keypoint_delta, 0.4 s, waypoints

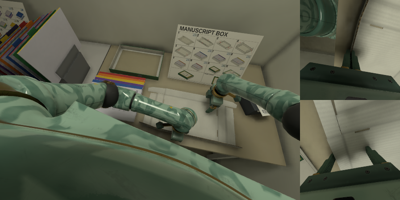R 337 662 316, 0 100 1, -23 1 -97, 93. L 125 650 145, 1 100 0, 23 0 97, 3. Base. Camera 1476, 0 89 45, 100 0 0

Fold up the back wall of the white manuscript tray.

R495497474505484520511512548 L500500501500501501498501492 B500500500
